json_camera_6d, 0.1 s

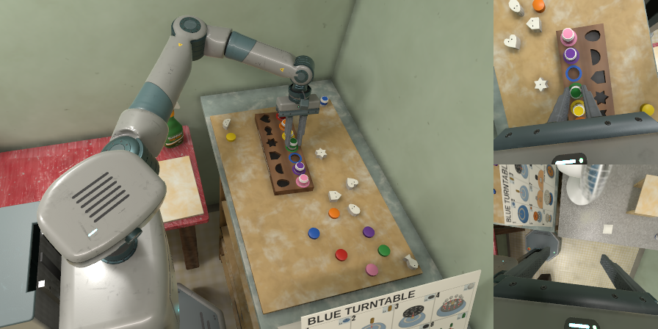R 183 446 369, -7 59 81, 24 79 -56, 128. L 157 -77 1259, -2 76 64, -98 11 -16, 29. Base. Camera 1888, 6 -59 -81
{"right": {"position": [0.183, 0.446, 0.369], "rotation": [0.968, -0.159, 0.195, 0.243, 0.794, -0.557], "gripper": 0.128}, "left": {"position": [0.157, -0.077, 1.259], "rotation": [0.191, 0.636, -0.748, -0.981, 0.107, -0.160], "gripper": 0.029}, "base": [0.000, 0.000, 0.000]}

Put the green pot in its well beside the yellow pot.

{"right": {"position": [0.183, 0.446, 0.369], "rotation": [0.968, -0.159, 0.194, 0.242, 0.794, -0.557], "gripper": 0.128}, "left": {"position": [0.156, -0.071, 1.268], "rotation": [0.190, 0.635, -0.749, -0.982, 0.109, -0.156], "gripper": 0.025}, "base": [0.000, 0.000, 0.000]}
